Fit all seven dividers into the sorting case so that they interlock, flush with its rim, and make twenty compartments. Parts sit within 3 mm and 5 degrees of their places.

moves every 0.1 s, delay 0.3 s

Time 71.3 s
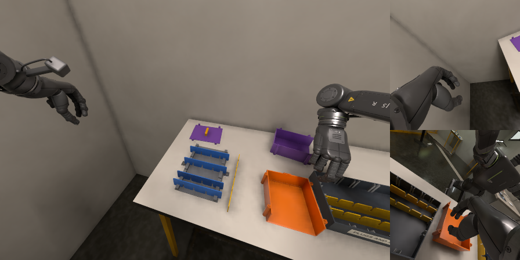C537 R593593321496600491464490407022t515528624i524566626m506566625r490540566l479539559e609533277 L411557345499599510515510402023t515472624i524435625m506435625r490460566l478461560e370556269

hold
hold
R491500502500493500500
R481501505500485500500
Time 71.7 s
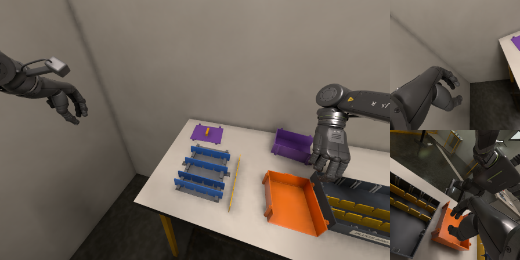C537 R593593321497600491464490407022t515528624i524566626m506566625r490540566l479539559e609533277 L411557345499599510515510402023t515472624i524435625m506435625r490460566l478461560e370556269

R470502509500477500500
R464502511500472500500
R460502512500468500500e464494523
R459502511500467500500e460492523
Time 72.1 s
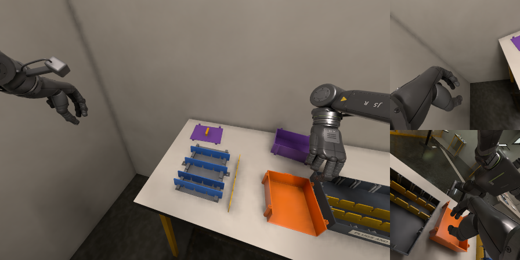C537 R588594323498600490476490403022t515528624i524566626m506566625r490540566l479539559e604533281 L411557345499599510515510402023t515472624i524435625m506435625r490460566l478461560e370556269

R459502511501467500500e461493520
R459502511501467500500e461495518
R460502512500468500500
R460503511500468500500
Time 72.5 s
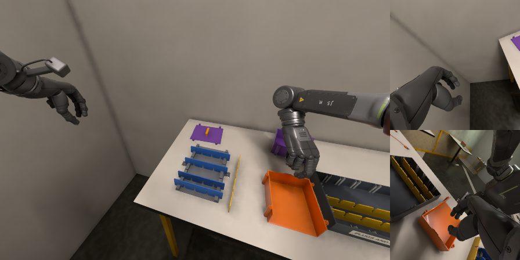C537 R573595327502599490519490402022t515528624i524566626m506566625r490540566l479539559e590530290 L411557345499600510516510402023t515472624i524435625m506435625r490460566l478461560e370556269

R460503511500468501500
R460502512500467501500
R460503512500468500500
R462505511501469500500
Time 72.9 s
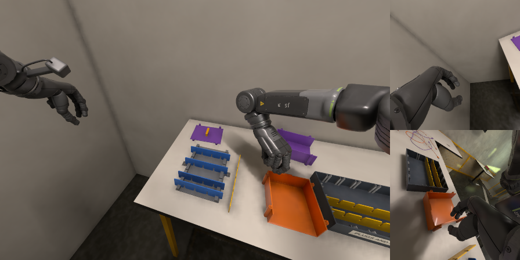C537 R557596332506599492559490420022t515528624i524566626m506566625r490540566l479539559e575530295 L411557345499599510516510402023t515472624i524435625m506435625r490460566l478461560e371556269

R469514508501474500500
R478523506501481500500
R489526503500490501500
R497521501
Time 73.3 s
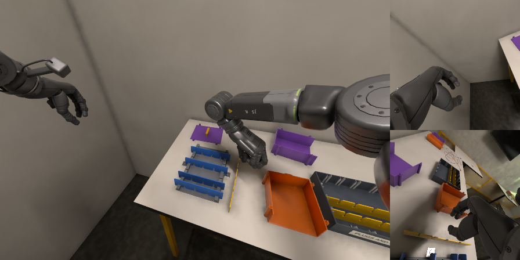C537 R541598337509600495588490453022t515528624i524566626m506566625r490540566l479539559e563530298 L411557345499599510516510402023t515472624i524435625m506435625r490460566l478461560e371556269

R502511499
hold
R501499498
hold
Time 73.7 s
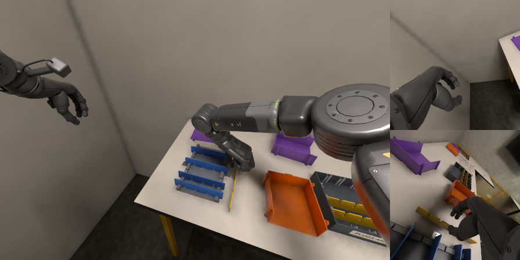C537 R537607339509600496593490465022t515528624i524566626m506566625r490540566l479539559e561534299 L411557345499599510515510402023t515472624i524435625m506435625r490460566l478461560e371556269

hold
hold
R501506499t500503501i500494500m500495500
R501512499
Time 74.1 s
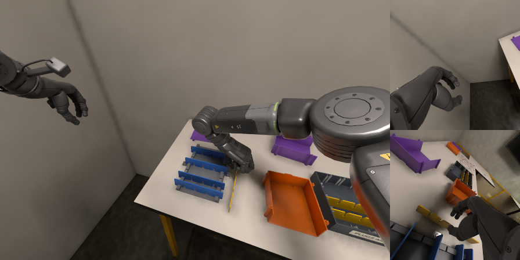C537 R537608339509600496593491464022t515528624i524566626m506566625r490540566l479539559e561535299 L411557345499599510515510402023t515472624i524435625m506435625r490460566l478461560e371556269

R501518499t500504500i500493499m500495500
R501517499t500505500i500493500m500495500e496508502
R501513499t500506500i500494500m500495500
R501507499i500495500m500495500
R501503499t500505500i500494500m500495500
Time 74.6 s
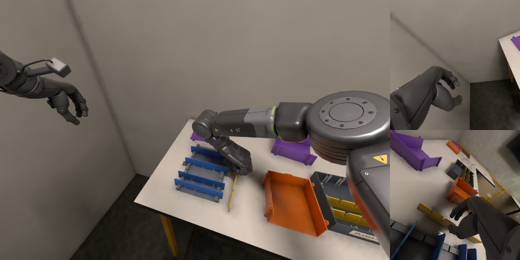C537 R537613339509600496593490464013t515532625i524559625m506560625r490540566l479539559e560538300 L411557345499599510515510402023t515472624i524435625m506435625r490460566l478461560e371556269

Rt500505500m500495500
R501500499t500506500i500498500m500495500
Rt501515494i498492496m499494496r500500499l500500499
Rt503529486i496485493m499488492r500500497l501500497
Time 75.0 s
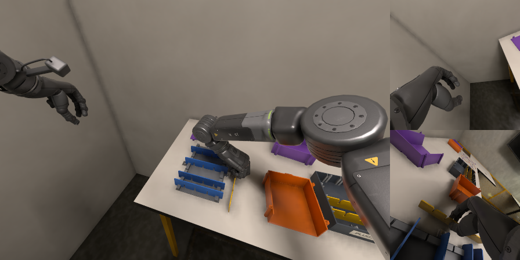C537 R537616339509600496593491464003t515537625i524554626m506555625r490540566l479539559e560539300 L411557345499599510515510402023t515472624i524435625m506435625r490460566l478461560e371556269

Rt506539477i494479489m498483488
Rt506537478i494481490r500500497
Rt506537478i493480490m496481489r500500497l501500498
Rt506537479l501500498
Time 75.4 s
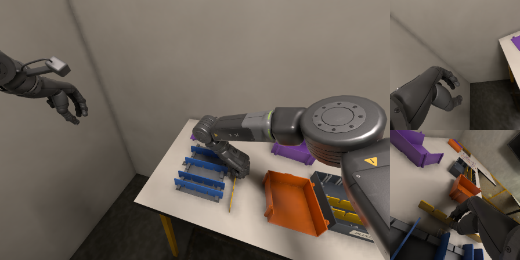C537 R537617339509600496593491464000t515540624i525551625m508553625r490540564l479539558e560539300 L411557345499599510515510402023t515472624i524435625m506435625r490460566l478461560e371556269

Rl501499498
hold
hold
hold
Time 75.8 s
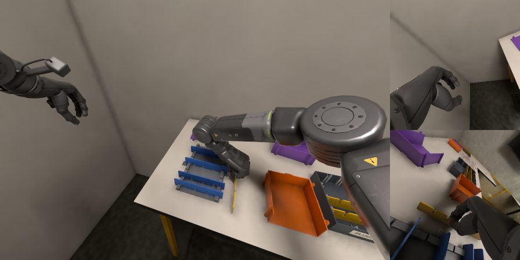C537 R537617339509600496593491464000t514541624i524551626m506553625r490540562l479539555e560539300 L411557345499599510515510402023t515472624i524435625m506435625r490460566l478461560e371556269

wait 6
R500493499
R501485499
R501471499
R504462498500499500500
R518457495500492500500
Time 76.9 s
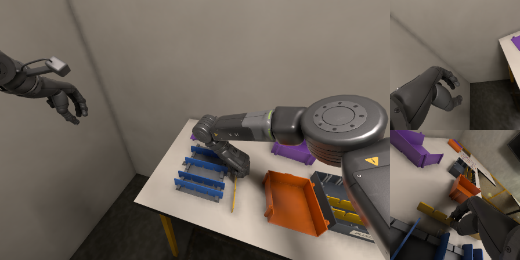C537 R537614339509600496593491464000t514540624i524551626m506553625r491540561l480538554e560538300 L411557345499600510515510402023t515472624i524435625m506435625r490460566l478461560e371556269

R535460491500484500500
R552473487500476500500
R560489484500472500500e558474471
R565498483500470500500
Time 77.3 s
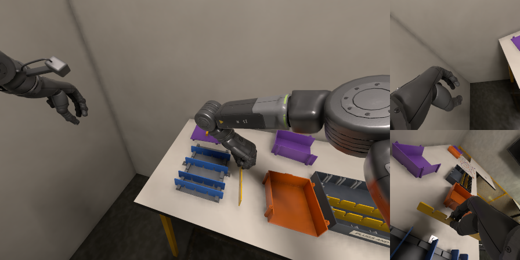C537 R541601338509600497595491471000t514540624i523551626m506553625r491540561l480538554e564531298 L411557345499600510515510402023t515472624i524435625m506435625r490460566l478461560e371556269

R565499484500469500500
R564499484500469500500
R564500483500469500500e577519444
R564500483501469500500e581542435
